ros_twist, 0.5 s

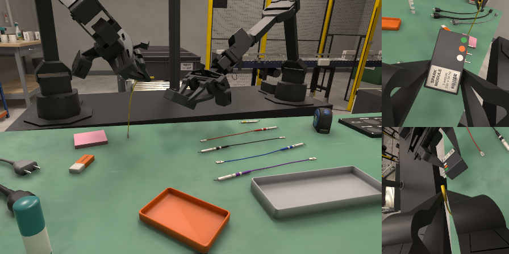R 346 -207 158, -39 57 -72, 90 6 -43, 4. L 340 -103 92, 34 -79 -52, -93 -37 -6, 44. Camera 968 -283 275, -89 28 -37, 29 96 2

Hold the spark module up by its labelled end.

right_twist: {linear: {x: -0.008, y: 0.059, z: 0.018}, angular: {x: -0.03, y: 0.02, z: 0.01}}
right_gripper: {position: 0.000}
left_twist: {linear: {x: -0.039, y: 0.032, z: 0.102}, angular: {x: -0.42, y: -0.21, z: 0.69}}
left_gripper: {position: 0.034}
